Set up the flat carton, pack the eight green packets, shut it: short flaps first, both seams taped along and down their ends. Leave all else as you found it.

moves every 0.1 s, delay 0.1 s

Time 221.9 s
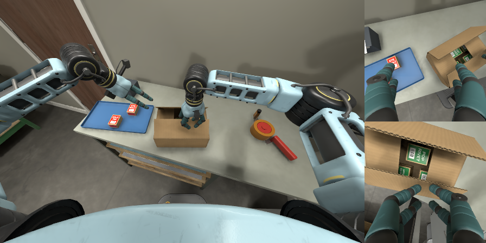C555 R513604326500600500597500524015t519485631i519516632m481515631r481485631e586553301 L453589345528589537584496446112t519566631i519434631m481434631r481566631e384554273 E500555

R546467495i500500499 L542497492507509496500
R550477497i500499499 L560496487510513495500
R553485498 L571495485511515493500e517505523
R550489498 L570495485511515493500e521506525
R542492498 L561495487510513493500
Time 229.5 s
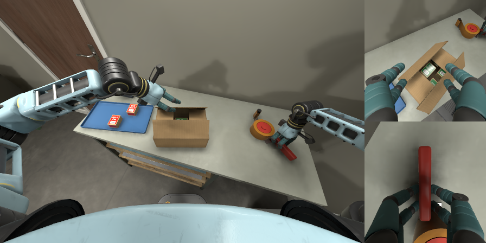C555 R626644319507598481407500463015t519484630i519515631m481515631r481484631e624560259 L486586340547577544568500427077t519546631i519453631m481453632r481547632e391558284 E500555

R499477499t499530482
R499462500
R498450500
R498444499
R498445499
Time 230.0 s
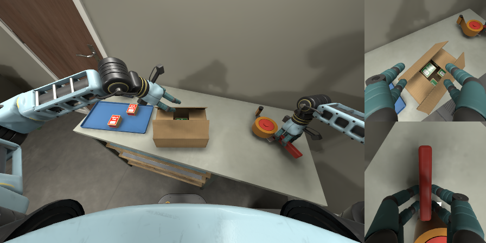C555 R626632319508598480407500463015t519485630i519516631m481515631r481484631e625555256 L486586340547577544568500427077t519546631i519453631m481453632r481547632e391558283 E500555

R499456499
R499473499
R499487499
hold
hold
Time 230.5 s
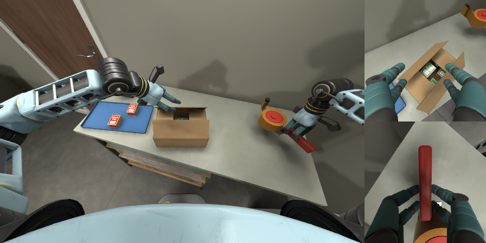C555 R626619319508598480407500463015t519485630i519516631m481515631r481484631e626553254 L486586340547577544568500427077t519546631i519453631m481453632r481547632e391558284 E500555

hold
R500496482500507507500
R501495464498515514500
R502494449497521519500
R501493444496524522500
